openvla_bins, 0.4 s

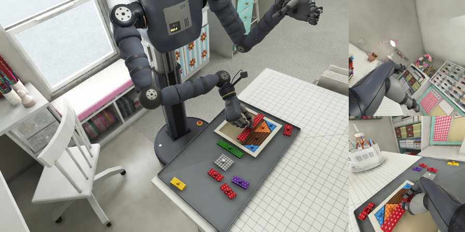R 313 34 908, 74 61 28, -37 72 -59, 1, tips 15 34 125, 16 57 126, 7 44 69, -10 41 61, -21 40 55. L 387 -333 717, -66 59 -47, -68 -20 70, 96, tips 15 12 123, 21 -106 124, 4 -106 125, -13 -107 122, -28 -104 102. Camera 794, -14 -66 -74

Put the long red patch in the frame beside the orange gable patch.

129 133 139 128 128 128 1 128 128 128 128 128 128 128 128 128 128 128 128 128 128 128 128 128 128 128 128 128 255 128 128 128 128 128 128 128 128 128 128 128 128 128 128 128
